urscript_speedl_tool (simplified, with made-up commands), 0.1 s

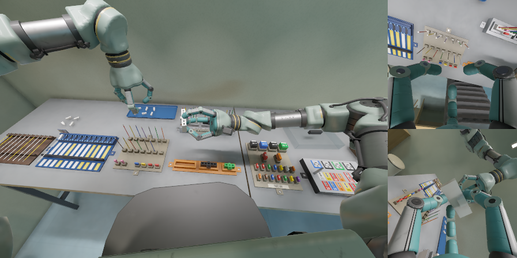R -26 324 319, -99 -9 -9, -3 -51 86, 26, tips 0 -18 144, 27 15 147, -14 4 142. L -204 307 387, 1 100 -2, 74 1 68, 45, tips 0 31 133, 26 -15 133, -26 -15 133. Base. Camera 561, 0 74 67, 100 0 0

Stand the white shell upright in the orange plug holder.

right: speedl(in_tool([0.000, 0.000, 0.000, 0.00, 0.00, 0.00]), a=5)
right: rq_move(235)
right: set_thumb([0.000, 0.000, 0.000])
right: set_index([0.000, 0.000, 0.000])
right: set_middle([0.000, 0.000, 0.000])
left: speedl(in_tool([-0.196, 0.077, -0.099, 0.09, 0.02, -0.54]), a=5)
left: rq_move(175)
left: set_thumb([0.000, 0.000, 0.000])
left: set_index([0.000, 0.000, 0.000])
left: set_middle([0.000, 0.000, 0.000])
set_base([0.000, 0.000, 0.00])
